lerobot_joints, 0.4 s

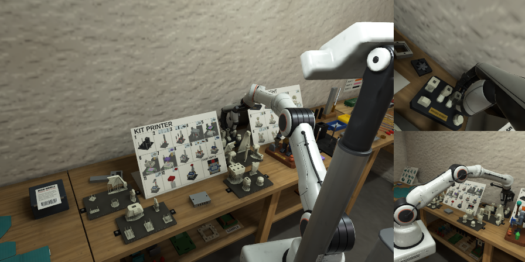R joints 5 52 52 11 52 -57, 882 6 86, 0 -1 -100, 91 41 0, 19, tips 21 46 177, 33 87 178, 9 86 178, -15 61 79, -31 59 72. Torso joints 441. Base. Camera -382 518 853, 83 -22 -51, -22 -97 6
{"j1.pos": 5.4, "j2.pos": 52.4, "j3.pos": 52.4, "j4.pos": 11.2, "j5.pos": 52.1, "j6.pos": -56.9, "grip.pos": 14, "thumb_x.pos": 21.5, "thumb_y.pos": 46.1, "thumb_z.pos": 176.5, "index_x.pos": 33.4, "index_y.pos": 87.2, "index_z.pos": 177.8, "middle_x.pos": 8.9, "middle_y.pos": 85.9, "middle_z.pos": 177.9, "ring_x.pos": -14.8, "ring_y.pos": 60.8, "ring_z.pos": 79.5, "little_x.pos": -31.3, "little_y.pos": 59.2, "little_z.pos": 72.2, "t1.pos": 441.0, "forward.pos": 0.0, "left.pos": 0.0, "turn_left.pos": 0.0}

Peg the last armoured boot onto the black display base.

{"j1.pos": 5.5, "j2.pos": 52.4, "j3.pos": 52.5, "j4.pos": 11.1, "j5.pos": 52.2, "j6.pos": -56.9, "grip.pos": 19, "thumb_x.pos": 21.5, "thumb_y.pos": 42.0, "thumb_z.pos": 176.6, "index_x.pos": 33.5, "index_y.pos": 89.5, "index_z.pos": 177.8, "middle_x.pos": 8.9, "middle_y.pos": 90.0, "middle_z.pos": 178.0, "ring_x.pos": -15.1, "ring_y.pos": 61.2, "ring_z.pos": 79.0, "little_x.pos": -31.1, "little_y.pos": 59.2, "little_z.pos": 73.1, "t1.pos": 440.9, "forward.pos": 0.0, "left.pos": 0.0, "turn_left.pos": 0.0}
